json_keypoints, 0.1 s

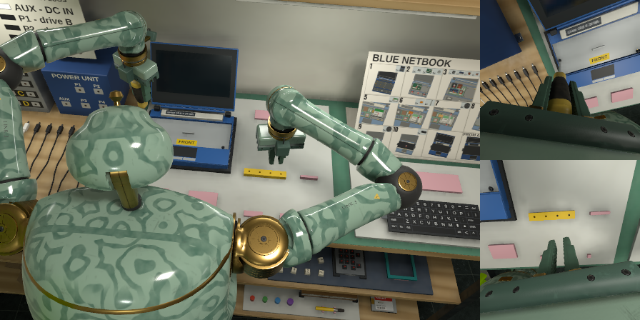R 411 -272 973, 5 1 -100, 17 -99 0, 13. L 554 101 1025, 0 1 -100, -53 -85 -1, 29. Base. Camera -251 -205 1842, 60 2 -80, 8 -100 3
{"right": {"points": [404.7, -272.7, 1092.9, 408.5, -255.6, 973.0, 414.0, -287.9, 973.1]}, "left": {"points": [553.6, 100.4, 1145.1, 541.1, 80.7, 1024.9, 566.8, 122.2, 1025.3]}, "base": [0.0, 0.0, 0.000]}

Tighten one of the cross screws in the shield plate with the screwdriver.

{"right": {"points": [404.9, -272.5, 1092.5, 408.6, -255.4, 972.6, 414.1, -287.7, 972.7]}, "left": {"points": [552.3, 98.5, 1145.5, 552.1, 89.5, 1025.4, 554.1, 109.8, 1025.6]}}
